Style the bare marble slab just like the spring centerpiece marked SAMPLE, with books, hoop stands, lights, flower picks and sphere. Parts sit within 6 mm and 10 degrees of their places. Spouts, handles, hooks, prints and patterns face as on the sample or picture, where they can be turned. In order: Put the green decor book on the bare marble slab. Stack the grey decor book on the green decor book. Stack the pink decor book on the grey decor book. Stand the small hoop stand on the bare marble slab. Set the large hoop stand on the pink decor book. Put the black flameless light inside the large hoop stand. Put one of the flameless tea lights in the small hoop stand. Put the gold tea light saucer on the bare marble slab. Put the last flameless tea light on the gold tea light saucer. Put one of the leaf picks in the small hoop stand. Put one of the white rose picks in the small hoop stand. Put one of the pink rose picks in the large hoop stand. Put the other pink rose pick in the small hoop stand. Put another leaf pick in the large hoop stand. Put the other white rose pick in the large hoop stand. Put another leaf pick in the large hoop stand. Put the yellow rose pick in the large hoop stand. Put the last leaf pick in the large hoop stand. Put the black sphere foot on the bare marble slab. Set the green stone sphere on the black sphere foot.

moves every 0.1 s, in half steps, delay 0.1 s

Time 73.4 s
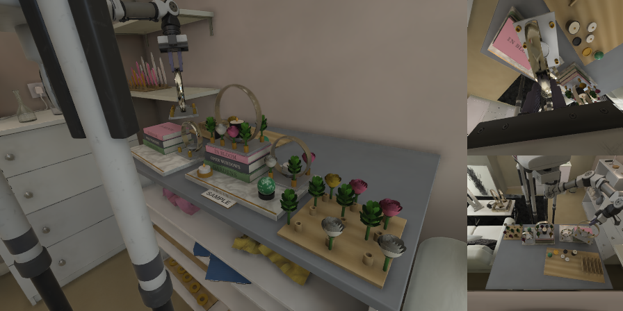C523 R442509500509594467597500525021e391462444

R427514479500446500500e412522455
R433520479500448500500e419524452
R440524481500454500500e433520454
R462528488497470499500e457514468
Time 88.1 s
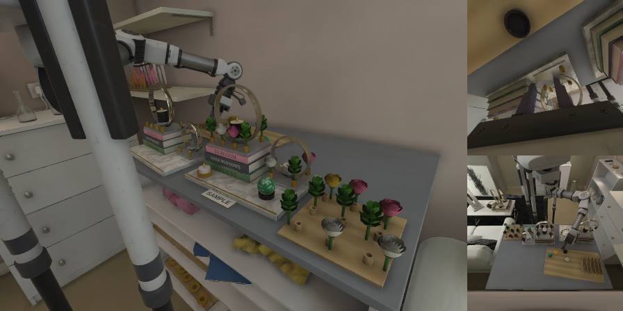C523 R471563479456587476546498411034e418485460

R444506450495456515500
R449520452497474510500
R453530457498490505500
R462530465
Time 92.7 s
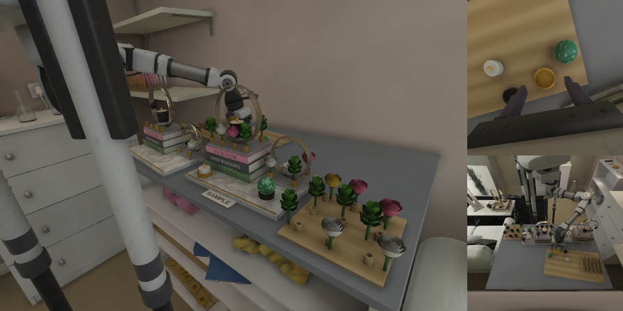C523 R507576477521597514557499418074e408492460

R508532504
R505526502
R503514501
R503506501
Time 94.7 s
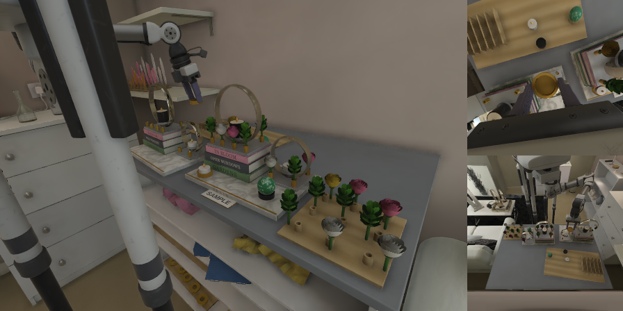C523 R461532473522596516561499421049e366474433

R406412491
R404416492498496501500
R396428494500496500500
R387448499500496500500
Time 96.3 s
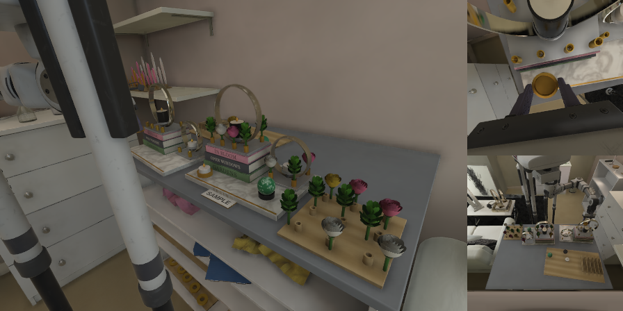C523 R398563483520597517570498428049e339503397

R481576511503498501500
R491550505
R496524501
hold
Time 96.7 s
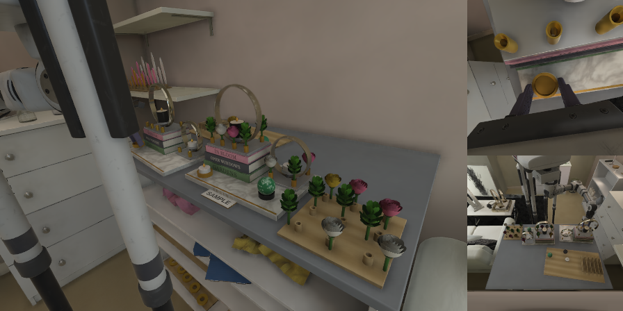C523 R395577485519597518570499429049e339511396

hold
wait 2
R500506500
R500514500498500501500
R500518500
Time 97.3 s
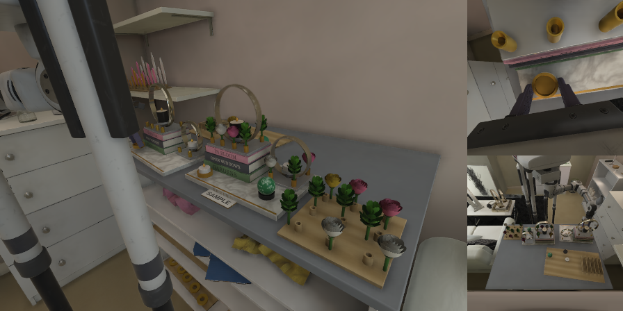C523 R395578485519596518570499429049e339512396

R500514500500500500515
R500508500
hold
hold
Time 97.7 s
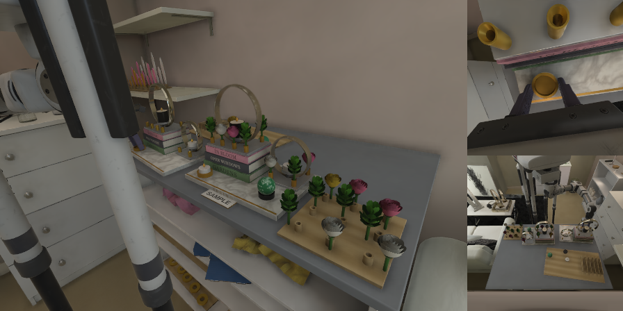C523 R395581485519597518570499429056e339513397

hold
hold
R496480495500500500496
R495458491
R502432482498494501500e496472489
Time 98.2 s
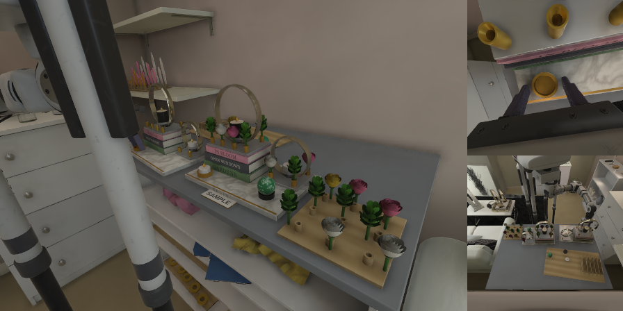C523 R395580485519597518570499429064e339512396

R516416473498488501500e496462489
R534404463496482501500
R550400455496476501500
R557394452496474501500
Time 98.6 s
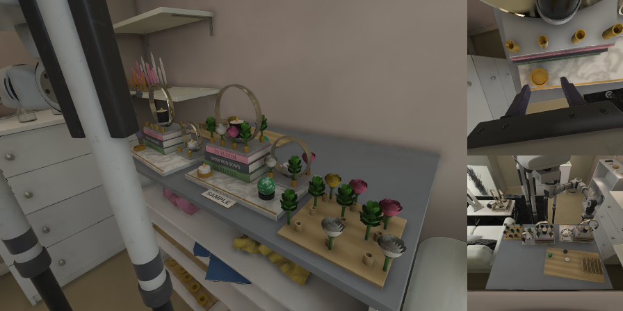C523 R398563480517597518576499435060e338504394

R559396452496474501500
R560396453496472501500
R562398455496472501500
R571404460498468501500
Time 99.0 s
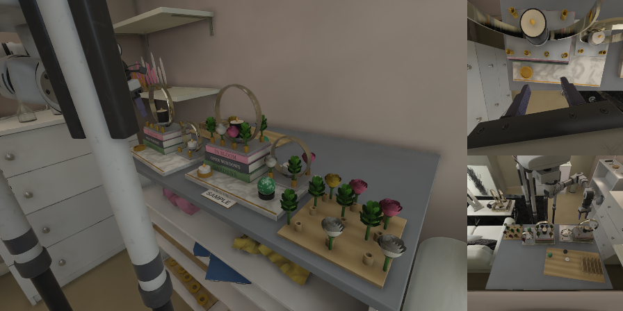C523 R409541470512598519587499451060e340489394

R584416468498464501500
R601440486498460501500e549440580
R614466504498458501500e563474618
R615500525498460501500e573506640
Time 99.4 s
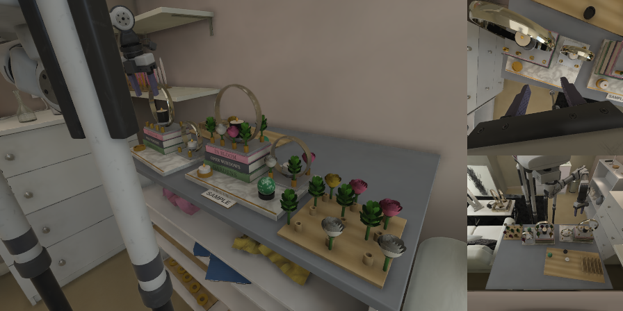C523 R427523463506598520597499475060e347473403

R609530540500462500500e585522638
R603554551500466500500e588516617
R596566557502468499500e591508597
R589570560503472501500e594510586
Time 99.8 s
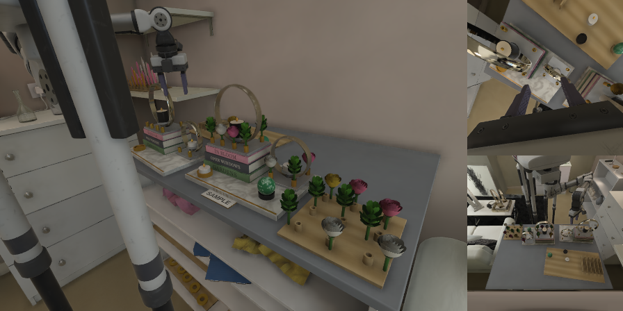C523 R450528471500598519600500502060e364474431

R587572560503472501500
R587574560504472499500
R587574560504472499500
R587572560504474501500
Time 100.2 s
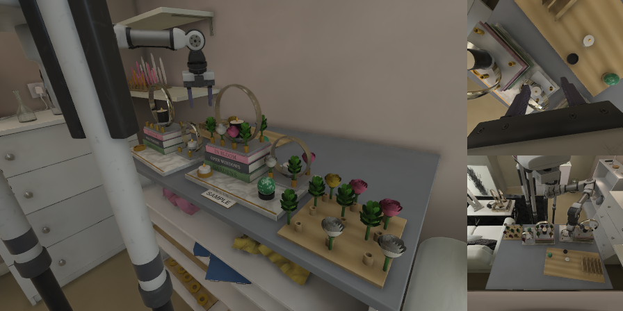C523 R469543483494598519597501522060e385477448

R588572562504474501500
R588574562504474501500
R585574561506472500500
R578568557506474500500
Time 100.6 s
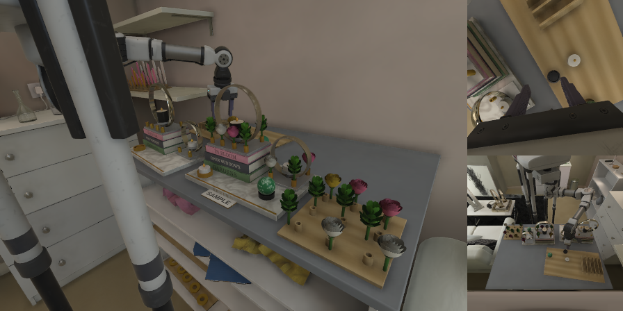C523 R487558495489598519591502540060e408486458

R569560550504478501500
R552546539504484499500
R533532527504490499500
R512516517
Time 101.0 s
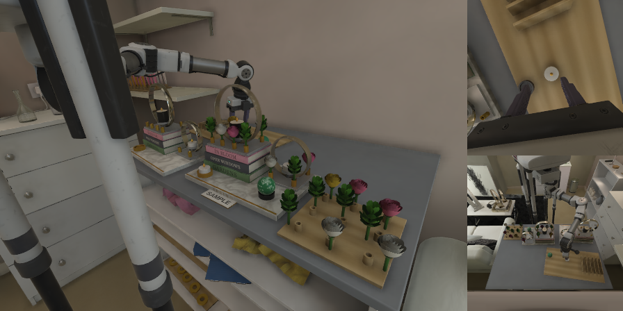C523 R502570504485597520584501555060e427495462

R505506507
hold
hold
hold
hold
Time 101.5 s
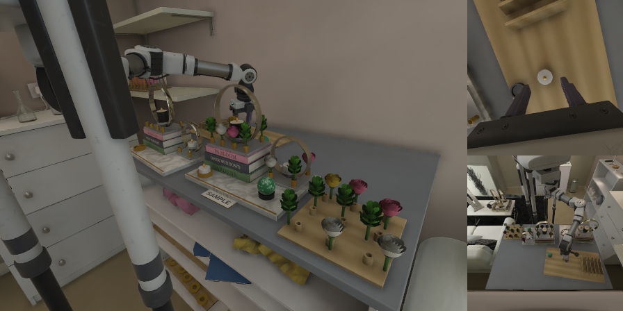C523 R504573506485597521583500556060e430496462

R498500501
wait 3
R497512503
R496524506
R496534508
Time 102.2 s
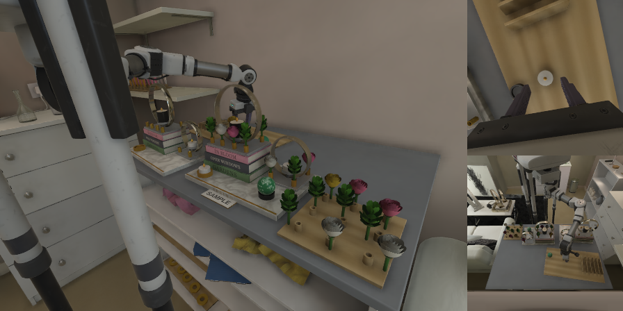C523 R503574507485597521583500556060e430497462

R497536510499498498470
R496532508
R496526506500500500500
R497516503
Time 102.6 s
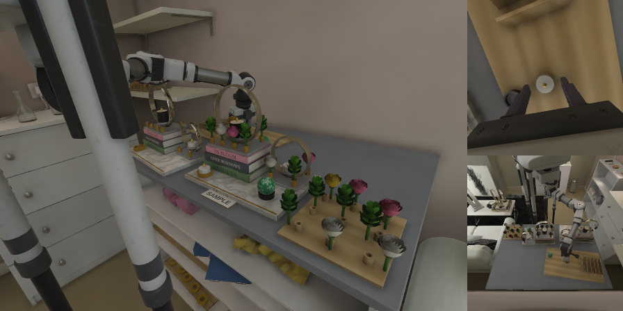C523 R503581508486597520582500557060e430501462

hold
hold
hold
hold
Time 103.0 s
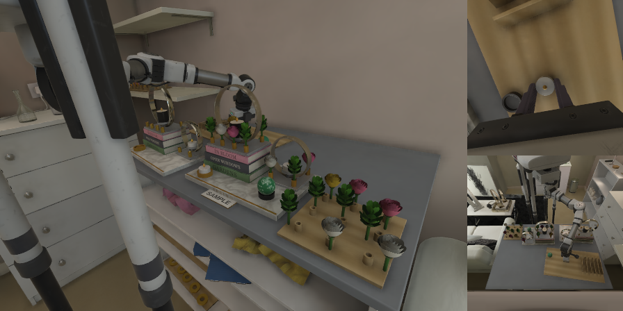C523 R502582509486597521582500557035e430502462

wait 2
R497480499
R491460493500502500500
R467444478498510501500
R442440461497516499500
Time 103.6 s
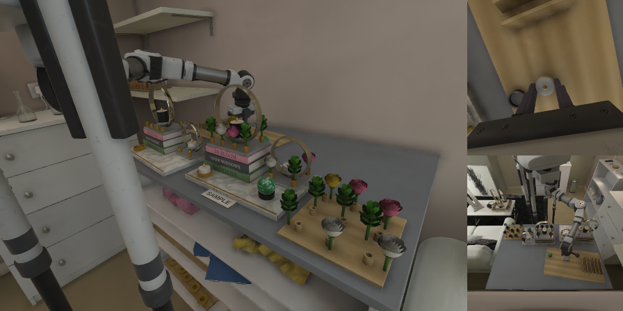C523 R501577508486597521583500555035e429499462

R423434449497520499500
R415430441496524499500
R412428438496524501500
R410428438496524501500e388456459
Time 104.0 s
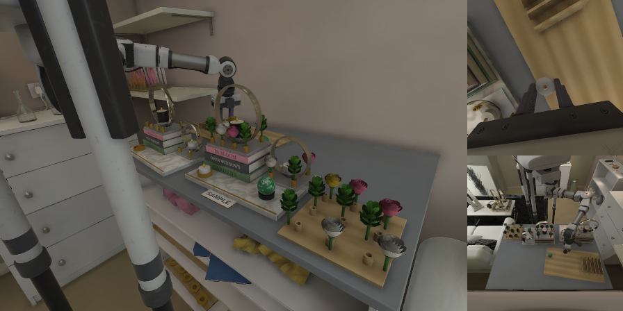C523 R485563497490597521591500542035e409489459

R410430438496524499500
R410430438497524499500
R412428436498524501500
R412428436498526501500
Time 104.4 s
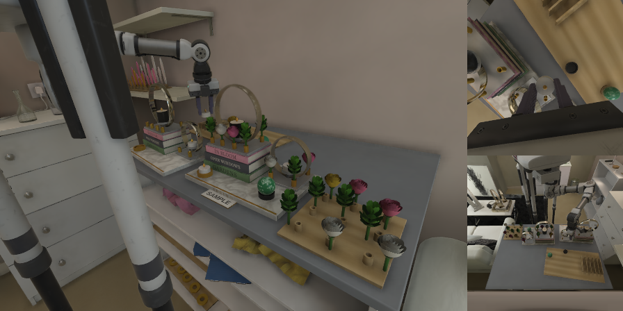C523 R467548484495597522597499526035e386480449

R410430438498526501500
R407432441498526501500
R402438445498528501500
R396448452497530499500
